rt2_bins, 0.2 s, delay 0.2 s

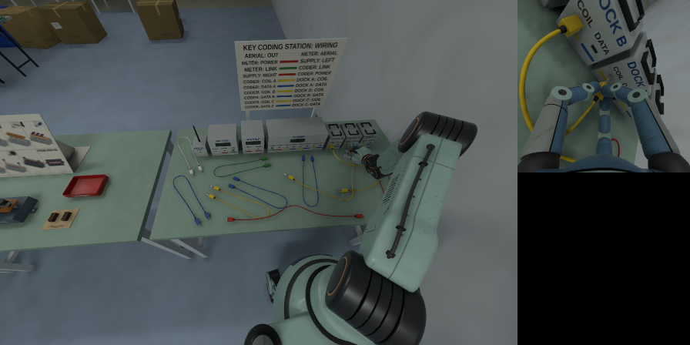R 561 -423 50, 86 -12 -49, 12 -90 43, 6, tips 0 -14 145, 4 2 143, -12 9 146. Base. Head -11 56. Camera 39 196 767, 54 -11 -83, -19 -98 0

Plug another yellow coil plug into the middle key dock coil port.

0 130 128 128 128 128 128 255 128 133 125 121 124 122 134 124 122 128 128 128 128 128
